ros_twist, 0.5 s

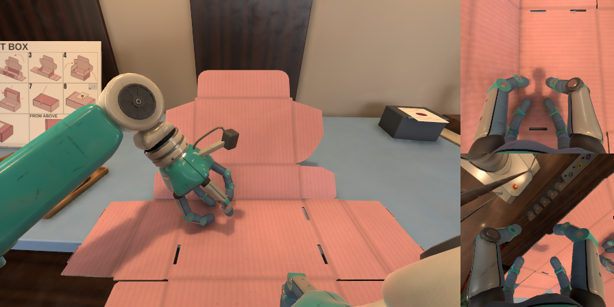R 219 -56 873, 27 6 -96, 96 0 27, 69, tips 0 -41 123, 41 0 123, 0 41 123, -41 0 123. L 419 30 862, 3 -51 -86, -70 -63 35, 38, tips 0 27 123, 26 0 123, 0 -25 122, -24 0 122. Base. Head 2 31. Camera 165 3 1127, 85 2 -52, 3 -100 0

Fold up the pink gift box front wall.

right_twist: {linear: {x: -0.009, y: 0.003, z: -0.005}, angular: {x: -0.09, y: 0.01, z: 0.03}}
right_gripper: {position: 0.070}
right_thumb: {thumb_x: 0.000, thumb_y: 0.000, thumb_z: 0.000}
right_index: {index_x: 0.000, index_y: 0.000, index_z: 0.000}
right_middle: {middle_x: 0.000, middle_y: 0.000, middle_z: 0.000}
right_ring: {ring_x: 0.000, ring_y: 0.000, ring_z: 0.000}
left_twist: {linear: {x: -0.001, y: 0.000, z: -0.007}, angular: {x: 0.00, y: 0.00, z: 0.00}}
left_gripper: {position: 0.043}
left_thumb: {thumb_x: 0.000, thumb_y: 0.000, thumb_z: 0.000}
left_index: {index_x: 0.000, index_y: 0.000, index_z: 0.000}
left_middle: {middle_x: 0.000, middle_y: -0.005, middle_z: 0.003}
left_ring: {ring_x: -0.008, ring_y: 0.000, ring_z: 0.003}
cmd_vel: {linear: {x: 0.000, y: 0.000}, angular: {z: 0.000}}
head: {pan: 0.00, tilt: 0.00}
